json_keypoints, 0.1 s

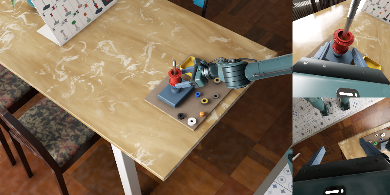R 286 40 364, 0 0 -100, 0 100 0, 110. L 551 463 115, 69 53 -49, 61 -80 -1, 71. Camera -449 1240 1573, 54 -32 -78, -60 -79 -9
{"right": {"points": [285.8, 39.7, 484.2, 285.8, -25.3, 364.2, 285.9, 104.7, 364.2]}, "left": {"points": [467.8, 399.0, 173.4, 578.2, 426.6, 114.2, 523.2, 498.8, 114.9]}}

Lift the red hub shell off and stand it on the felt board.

{"right": {"points": [285.7, 39.6, 484.2, 285.6, -25.4, 364.2, 285.7, 104.6, 364.2]}, "left": {"points": [484.1, 410.8, 174.6, 594.3, 438.4, 114.9, 539.1, 510.3, 115.2]}}
